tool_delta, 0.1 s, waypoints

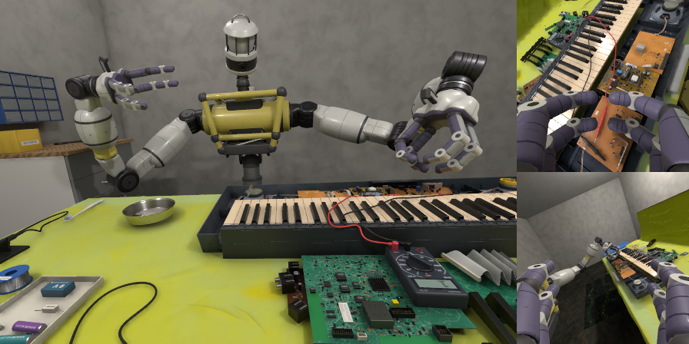R -378 -111 989, 97 7 -23, -24 39 -89, 202, tips 29 -117 235, 29 116 235, -29 116 235, -29 -116 235. L 458 187 686, -48 81 -34, -39 15 91, 20, tips 29 23 211, 29 -23 211, -29 -22 210, -29 23 211. Camera 1047, -1 24 97, 100 6 0

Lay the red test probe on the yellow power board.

R500500500500500500500r500500500 L470487521497498489501i500500500m500500500r500500500
